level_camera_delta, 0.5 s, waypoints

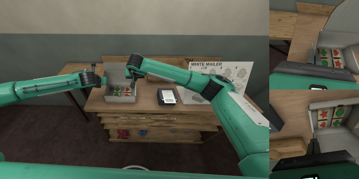R 3 447 526, 0 88 47, -100 2 -4, 2. L -212 469 537, 9 68 73, 99 3 -15, 2. Base. Head 3 46. Camera 613, 0 72 69, 100 0 0

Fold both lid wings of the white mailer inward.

R491544467555515503498 L506541477553486489498 B500500500
